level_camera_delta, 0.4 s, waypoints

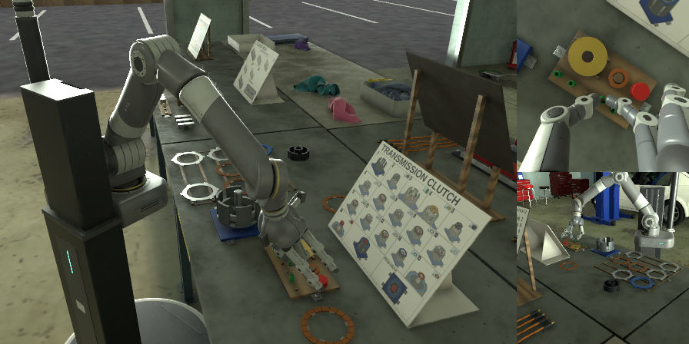R 81 694 894, 23 94 25, 73 0 -68, 7, tips 0 -16 175, 30 109 170, 0 14 177, -30 110 169. Base. Camera 1601, 0 45 89, 100 0 0

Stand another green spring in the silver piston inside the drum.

R482465570500500500493t500506498i500499501m500490496r500497502 B500500500
